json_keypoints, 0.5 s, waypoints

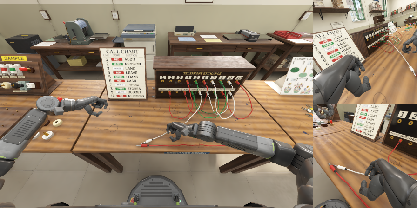R 357 -71 42, -19 47 -86, 93 37 0, 7, tips 17 31 107, 18 63 108, 6 43 74, -10 40 66, -22 39 60. L 452 293 153, 0 -53 -85, -77 54 -34, 7, tips 18 -31 106, 18 -63 108, 7 -43 74, -10 -40 66, -22 -39 59. Base. Head 0 46. Camera 82 3 610, 68 0 -73, 0 -100 0
{"right": {"points": [379.2, -127.0, 146.0, 344.2, -75.8, 42.4, 369.2, -65.9, 42.3], "thumb": [17.2, 31.3, 106.7], "index": [17.7, 63.0, 107.6], "middle": [6.2, 43.3, 74.0], "ring": [-9.7, 40.1, 65.9], "little": [-21.5, 39.3, 59.8]}, "left": {"points": [451.6, 356.8, 255.1, 441.8, 300.5, 148.7, 462.5, 285.9, 157.9], "thumb": [17.9, -30.9, 106.2], "index": [17.9, -62.7, 107.8], "middle": [6.6, -43.0, 74.1], "ring": [-10.2, -40.3, 66.2], "little": [-21.7, -38.6, 59.4]}, "base": [0.0, 0.0, 0.000], "head": [0.001, 0.800]}

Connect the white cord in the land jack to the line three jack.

{"right": {"points": [379.7, -126.6, 145.7, 344.6, -75.4, 42.2, 369.7, -65.5, 42.1], "thumb": [17.2, 31.5, 106.7], "index": [17.8, 63.2, 107.3], "middle": [6.2, 43.4, 73.6], "ring": [-9.9, 40.1, 65.3], "little": [-21.4, 39.3, 59.8]}, "left": {"points": [452.2, 357.2, 254.8, 442.5, 301.0, 148.4, 463.0, 286.5, 157.5], "thumb": [17.8, -30.6, 106.3], "index": [18.0, -63.2, 107.7], "middle": [6.6, -43.0, 74.3], "ring": [-10.3, -40.7, 66.1], "little": [-21.1, -39.0, 59.0]}, "base": [-0.1, 61.8, 0.000]}
